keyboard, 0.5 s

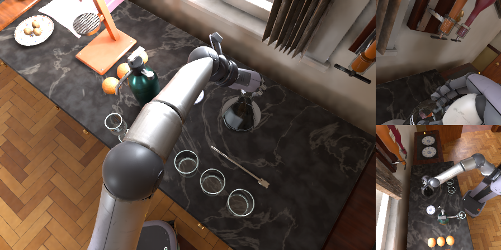R 137 597 373, 20 94 28, 95 -11 -29, 34, tips 13 16 105, 18 62 106, 3 62 106, -10 57 102. Camera 830, -6 92 39, 100 6 0

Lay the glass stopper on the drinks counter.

> r2 w1 x17 thumb 1 21 -6 index -1 -9 -3 middle 0 -3 -2 ring 0 2 0
